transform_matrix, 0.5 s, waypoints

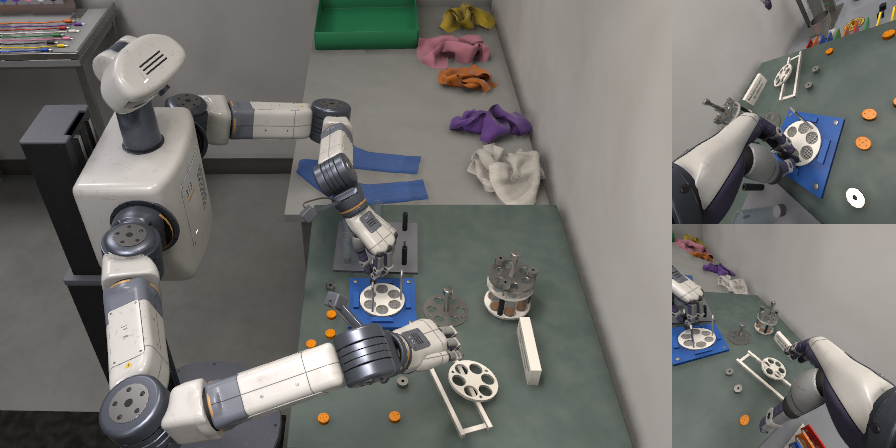R 558 -376 181, 0 30 -95, 82 54 18, 96, tips 15 -12 123, 21 106 124, 4 106 125, -13 107 122, -28 104 102. L 490 -60 67, 2 1 -100, -77 64 -1, 4, tips 15 -35 124, 24 -55 125, 6 -53 126, -10 -41 61, -21 -40 55. Camera 495 -1081 1069, -6 76 -65, 100 4 -4
right matrix: -0.573 0.820 0.003 0.558 0.781 0.545 0.304 -0.376 0.247 0.177 -0.953 0.181; gripper: 0.096; thumb: 0.015 -0.012 0.123; index: 0.021 0.106 0.124; middle: 0.004 0.106 0.125; ring: -0.013 0.107 0.122; little: -0.028 0.104 0.102
left matrix: -0.643 -0.765 0.022 0.490 -0.765 0.644 0.008 -0.060 -0.020 -0.012 -1.000 0.067; gripper: 0.004; thumb: 0.015 -0.035 0.124; index: 0.024 -0.055 0.125; middle: 0.006 -0.053 0.126; ring: -0.010 -0.041 0.061; little: -0.021 -0.040 0.055

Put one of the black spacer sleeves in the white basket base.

right middle: 0.004 0.105 0.125
left matrix: -0.643 -0.766 0.021 0.490 -0.766 0.643 0.007 -0.060 -0.019 -0.012 -1.000 0.054; gripper: 0.000; thumb: 0.016 -0.040 0.123; index: 0.023 -0.053 0.125; middle: 0.006 -0.051 0.125
